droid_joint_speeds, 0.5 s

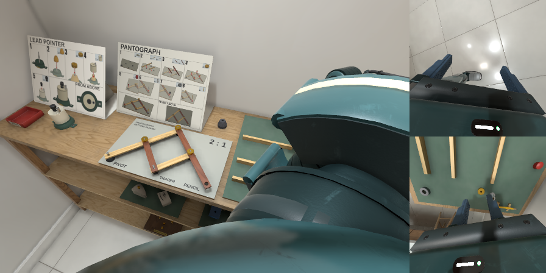R joints 96 131 -110 104 84 -76 -71, 115 -614 960, 1 3 -100, 70 -71 -2, 40. L joints 28 6 -118 30 65 -59 138, 200 254 547, -31 47 -82, 92 -6 -38, 110. Torso joints 498. Base. Head -48 46. Camera 82 -60 1426, 46 -52 -72, -75 -66 0

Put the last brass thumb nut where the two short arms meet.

[0.16, -0.12, -0.47, -0.25, -0.07, 0.35, -0.38, 0.64, -0.01, -0.01, 0.00, -0.03, 0.01, 0.01, -0.02, 0.00, 0.002, 0.000, 0.000, 0.000, 0.00, 0.00]
